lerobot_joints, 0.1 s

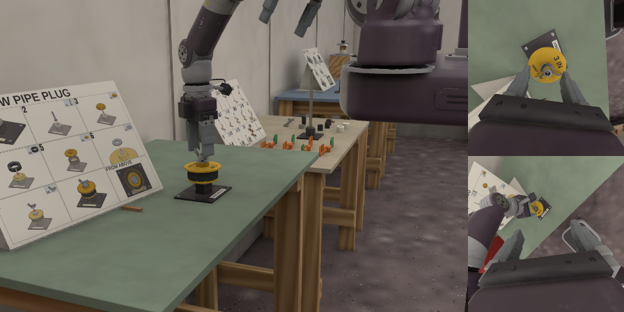R joints -4 -19 7 143 0 23 -136, 333 -169 397, 43 3 -90, -57 -76 -30, 94. L joints -31 68 8 60 1 46 85, 506 -79 113, -3 0 -100, -82 58 2, 61. Torso joints 866. Base. Camera -20 970 395, 37 -89 -25, -92 -38 -1
{"right_j1.pos": -4.4, "right_j2.pos": -18.9, "right_j3.pos": 7.0, "right_j4.pos": 143.3, "right_j5.pos": -0.1, "right_j6.pos": 22.9, "right_j7.pos": -135.9, "right_grip.pos": 100, "left_j1.pos": -30.6, "left_j2.pos": 67.7, "left_j3.pos": 7.5, "left_j4.pos": 60.2, "left_j5.pos": 1.2, "left_j6.pos": 45.8, "left_j7.pos": 84.6, "left_grip.pos": 64, "t1.pos": 865.5, "forward.pos": 0.0, "left.pos": 0.0, "turn_left.pos": 0.0}

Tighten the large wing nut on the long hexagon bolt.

{"right_j1.pos": -4.4, "right_j2.pos": -19.0, "right_j3.pos": 7.0, "right_j4.pos": 143.3, "right_j5.pos": -0.1, "right_j6.pos": 22.9, "right_j7.pos": -135.9, "right_grip.pos": 100, "left_j1.pos": -30.7, "left_j2.pos": 67.2, "left_j3.pos": 8.0, "left_j4.pos": 60.6, "left_j5.pos": 1.2, "left_j6.pos": 45.1, "left_j7.pos": 111.7, "left_grip.pos": 64, "t1.pos": 865.5, "forward.pos": -0.1, "left.pos": 0.0, "turn_left.pos": 0.0}
